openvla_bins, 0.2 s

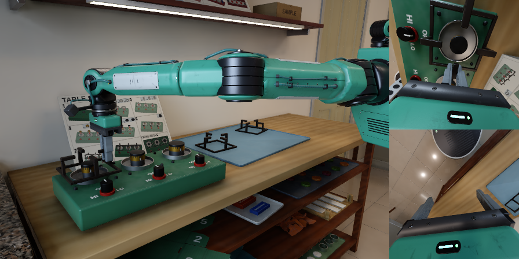R 774 -212 1204, 0 97 24, -100 2 -7, 110. L -247 75 793, 0 97 23, -63 -18 75, 11. Base. Camera 381, 0 -97 -24

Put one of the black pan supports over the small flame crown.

128 128 128 128 128 128 255 129 131 129 129 128 130 0 128 128 128
